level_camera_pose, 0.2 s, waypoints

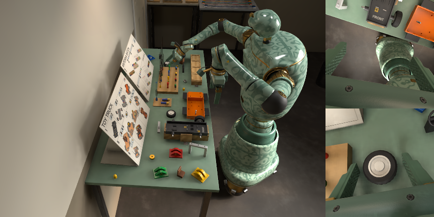R 36 996 1648, -71 71 -1, -1 0 100, 75. L 245 732 932, 0 100 0, -2 0 100, 110. Base. Camera 1017, 0 66 75, 100 0 0
R509749662429571499499500600075 L561683483500600500498500600110 B500500500

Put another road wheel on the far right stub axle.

R509750662429570500499500600075
